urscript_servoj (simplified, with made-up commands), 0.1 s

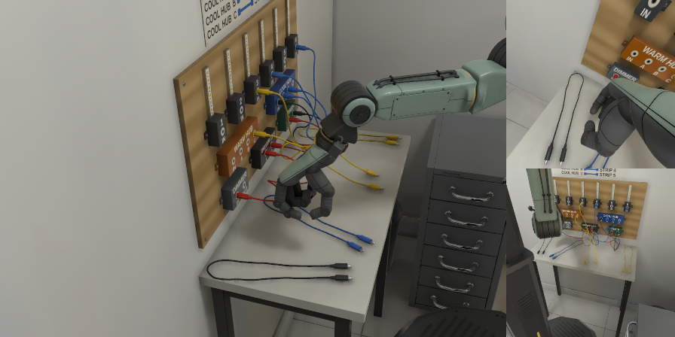R joints -55 -4 96 -7 -67 40, 325 371 105, -26 9 -96, 91 35 -22, 7, tips 22 38 128, 24 75 131, 8 52 90, -14 49 80. Torso joints 820. Base. Camera -223 1052 780, 61 -59 -53, -72 -69 -6
servoj([-0.9677, -0.0682, 1.6689, -0.1290, -1.1621, 0.7001])
rq_move(240)
set_thumb([0.022, 0.038, 0.128])
set_index([0.024, 0.075, 0.131])
set_middle([0.008, 0.052, 0.090])
set_ring([-0.014, 0.049, 0.080])
set_torso([0.820])
set_base([0.000, 0.000, 0.0000])

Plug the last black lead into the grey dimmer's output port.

servoj([-0.9111, -0.0654, 1.6507, 0.0519, -1.1478, 0.3515])
set_thumb([0.022, 0.038, 0.129])
set_index([0.023, 0.075, 0.131])
set_middle([0.008, 0.053, 0.089])
set_ring([-0.014, 0.049, 0.079])
